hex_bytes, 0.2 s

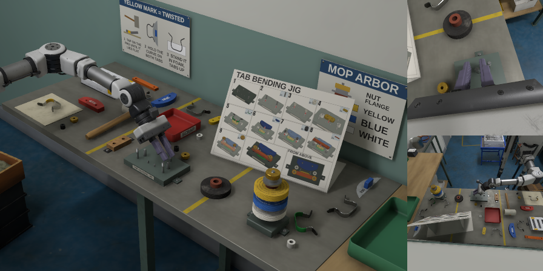R -97 943 1443, 53 71 -48, -67 0 -74, 19. Base. Camera 1816, 1 52 86, 100 -2 0

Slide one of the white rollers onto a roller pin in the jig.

8C480273D800800800D49800800800
